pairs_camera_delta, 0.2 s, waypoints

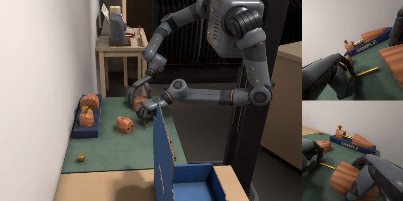R -51 5 1459, 6 100 4, -98 6 -16, 78, tips 18 0 124, 28 94 125, 6 94 125, -17 93 121. L -39 88 1330, -38 85 36, 82 14 55, 0, tips 17 -35 107, 24 -53 109, 6 -44 65, -13 -42 58. Base. Camera 703, 2 -89 -46

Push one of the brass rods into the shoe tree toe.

R: position x=+0 y=+0 z=+0 grip=-15 thumb thumb_x=+1 thumb_y=+13 thumb_z=+1 index index_x=+0 index_y=-7 index_z=+1 middle middle_x=+0 middle_y=-4 middle_z=+0 ring ring_x=+0 ring_y=-2 ring_z=+0 | L: position x=+0 y=-2 z=+3 rotation rx=+0.5 ry=+0.4 rz=+0.4 grip=+1 thumb thumb_x=+1 thumb_y=-3 thumb_z=-1 index index_x=+0 index_y=+4 index_z=-2 middle middle_x=+0 middle_y=+0 middle_z=+0 ring ring_x=+0 ring_y=+0 ring_z=+0 | base forward=+0 left=+0 turn_left=+0.0
